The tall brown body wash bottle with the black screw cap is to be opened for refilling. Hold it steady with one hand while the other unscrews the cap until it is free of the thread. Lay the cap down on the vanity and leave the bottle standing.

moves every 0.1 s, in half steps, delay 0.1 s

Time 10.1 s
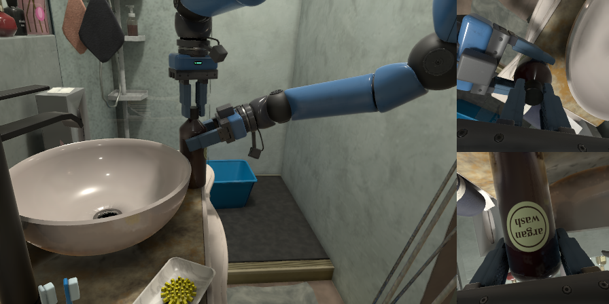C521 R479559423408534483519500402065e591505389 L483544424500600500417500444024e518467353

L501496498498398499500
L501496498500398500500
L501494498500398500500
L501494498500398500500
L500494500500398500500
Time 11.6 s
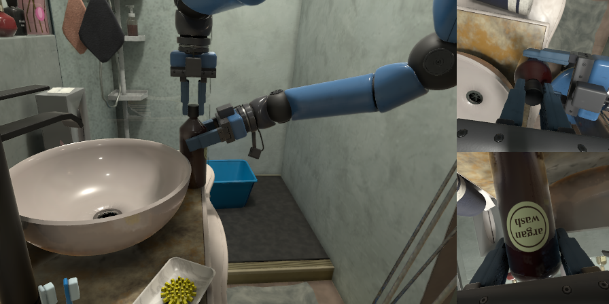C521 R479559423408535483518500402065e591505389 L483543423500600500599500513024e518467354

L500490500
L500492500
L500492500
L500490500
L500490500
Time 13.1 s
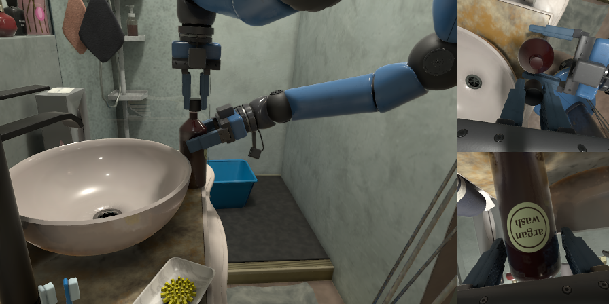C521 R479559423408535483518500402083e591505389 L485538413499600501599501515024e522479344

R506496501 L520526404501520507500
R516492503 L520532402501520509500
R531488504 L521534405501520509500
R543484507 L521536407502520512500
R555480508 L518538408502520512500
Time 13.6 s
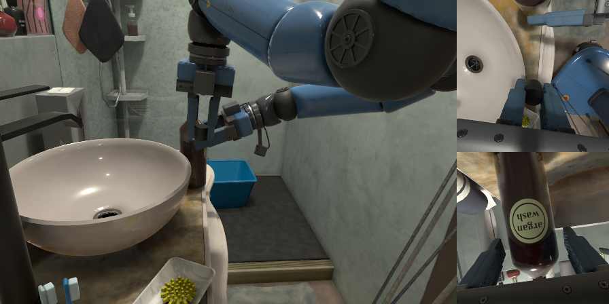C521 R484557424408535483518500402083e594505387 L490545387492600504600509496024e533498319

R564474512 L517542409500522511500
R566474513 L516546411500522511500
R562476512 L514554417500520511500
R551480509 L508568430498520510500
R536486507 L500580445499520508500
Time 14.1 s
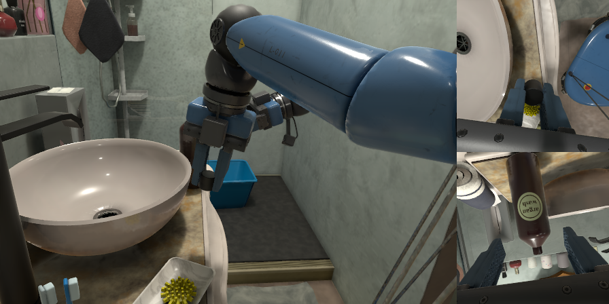C521 R501550427408535483518500402083e602505378 L495559364482598507595519477024e547505294

R518494503 L491590470498518506500
L487592490498514504500
R499500502 L486574498499508502500
L488552502
L494532504
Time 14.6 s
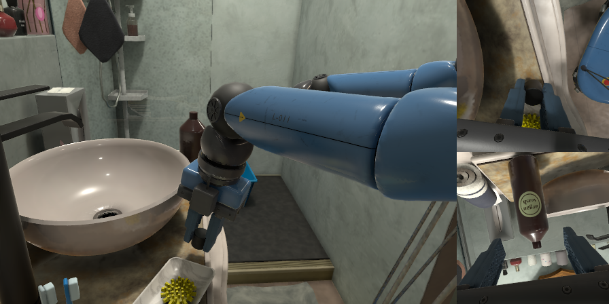C521 R504549427408535483518500402083e603505375 L492582358480598508591522464024e549505290

L497520501
L498512499
L497508501
L499504502
hold
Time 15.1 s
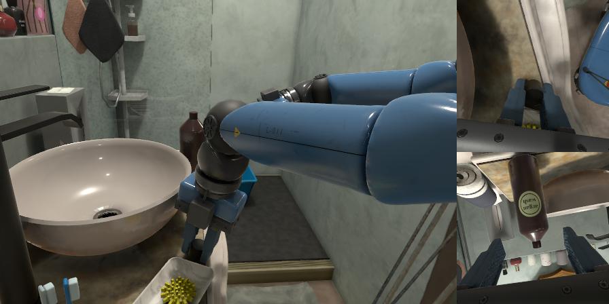C521 R504549427408534483518500402083e603505375 L491585358480598508591522464024e548505291

hold
L500500500
hold
hold
hold
L500500500500500500513
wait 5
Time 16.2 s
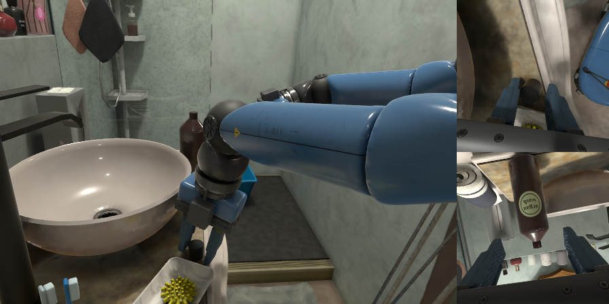C521 R504549427408534483518500402083e603505375 L491586358480598508591522464037e548505291

L500496500
L503486499
L505472498
L510452498
L515434496
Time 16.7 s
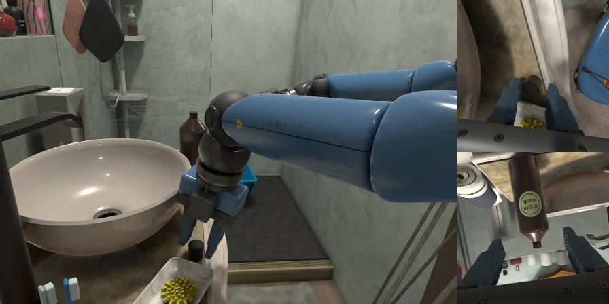C521 R504549427408535483518500402083e603505375 L492581358480598508591522464037e549505290

L518418493
L518414493
L516426494
L511450496
L505476498
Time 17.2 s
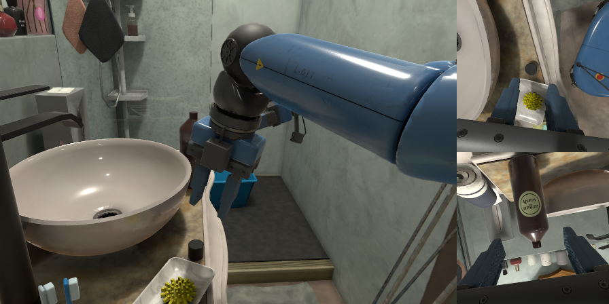C521 R504549427408534483518500402083e603505375 L496561356479598508591522464037e552505285

hold
hold
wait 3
L500502500
hold
hold
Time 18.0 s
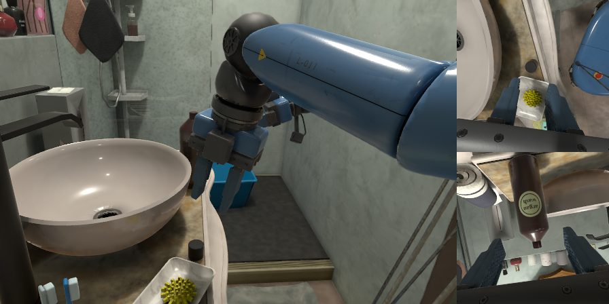C521 R504549427408534483518500402083e603505375 L497559356480598508591522464037e553505285

hold
hold
hold
hold
hold
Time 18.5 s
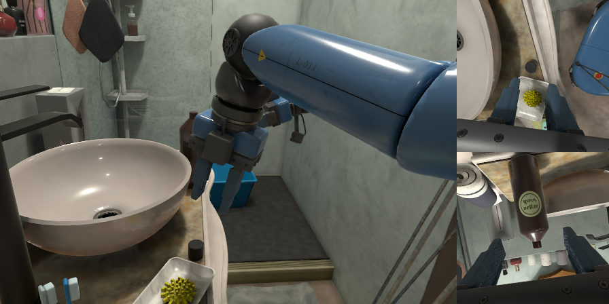C521 R504549427408534483518500402083e603505375 L497559356480598508591522464037e553505285

hold
hold
hold
hold
hold
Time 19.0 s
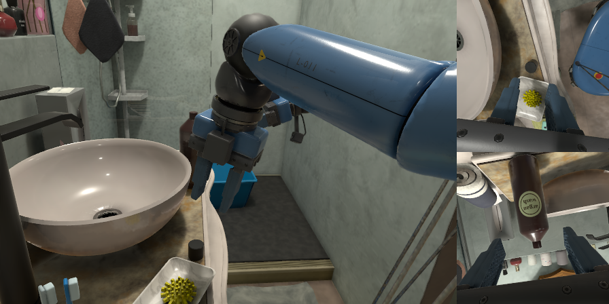C521 R504549427408534483518500402083e603505375 L497559356480598508591522464037e553505285

done
